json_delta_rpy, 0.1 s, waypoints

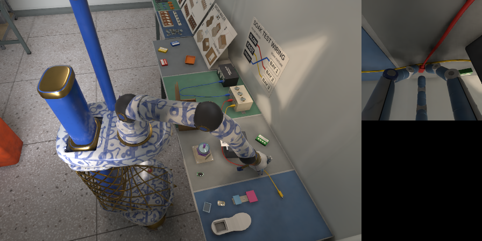R 687 -108 821, 59 20 -78, 17 92 37, 19, tips 0 -17 146, 15 9 146, -16 9 146. Base. Camera 208 -567 1808, 6 60 -80, 100 -5 4

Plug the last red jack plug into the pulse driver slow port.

{"arm": {"position": {"x": 0.5, "y": 2.5, "z": -2.1}, "rotation": {"roll": 0.4, "pitch": 0.0, "yaw": 0.3}, "grip": 0.08, "thumb": {"thumb_x": 0.0, "thumb_y": 4.0, "thumb_z": 0.0}, "index": {"index_x": -4.0, "index_y": -2.0, "index_z": 0.0}, "middle": {"middle_x": 4.0, "middle_y": -2.0, "middle_z": 0.0}}, "base": {"forward": 0.1, "left": -0.4, "turn_left": 0.0}}
